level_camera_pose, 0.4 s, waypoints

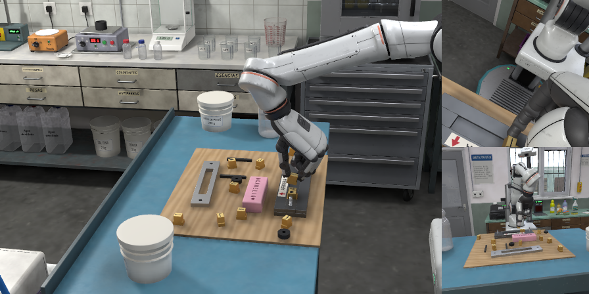R 161 714 1349, -17 96 22, 96 22 -19, 6, tips 22 46 176, 23 82 178, 9 64 89, -14 61 80, -31 59 72. Base. Camera 795, -2 43 90, 100 4 0
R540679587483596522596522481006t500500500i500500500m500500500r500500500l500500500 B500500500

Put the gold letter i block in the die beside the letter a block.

R540679587482596521595522480000t502511497i501490496l501500500
